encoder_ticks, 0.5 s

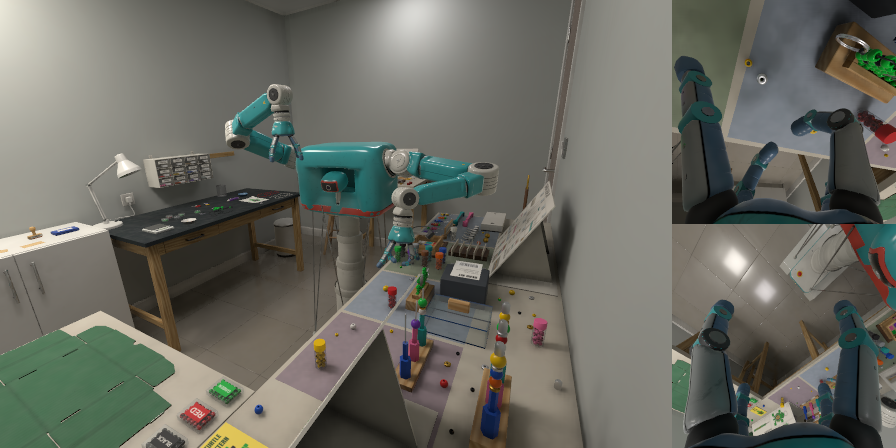R joints 107 36 -50 96 115 -114 2, 349 -60 398, 0 0 -100, 0 100 0, 126, tips 0 -73 123, 72 0 123, 0 72 123, -72 0 123. L joints 24 83 -32 126 -108 77 118, 371 394 64, 18 -1 -98, 34 94 5, 24, tips 0 19 111, 94 0 110, 0 -18 111, -92 0 112. Torso joints 424. Base. Camera 1261 728 496, -81 -51 -29, -53 85 -5
3269,2459,1481,3142,3354,753,2076,126,0,-73,123,72,0,123,0,72,123,-72,0,123,2323,2993,1679,3482,817,2920,3388,24,0,19,111,94,0,110,0,-18,111,-92,0,112,424,0,0,2048

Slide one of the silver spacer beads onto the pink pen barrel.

3269,2459,1481,3142,3354,753,2076,126,0,-73,123,72,0,123,0,72,123,-72,0,123,2316,3007,1678,3468,852,2911,3302,24,0,20,110,97,0,107,0,-19,111,-96,0,108,424,0,0,2048
